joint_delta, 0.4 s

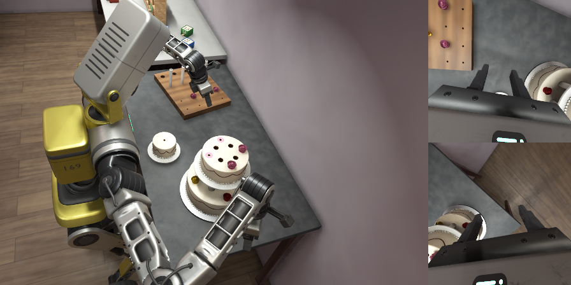R joints 132 84 -111 115 -84 104 -115, 358 -403 269, 12 -8 -99, -58 -82 -1, 80. L joints 107 54 -99 118 -98 81 -112, 454 207 210, 34 1 -94, 6 -100 1, 47. Torso joints 342. Base. Camera 24 -689 1062, 33 58 -74, 93 -35 14

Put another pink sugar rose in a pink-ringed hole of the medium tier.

L472608449460443465488500 B500500500
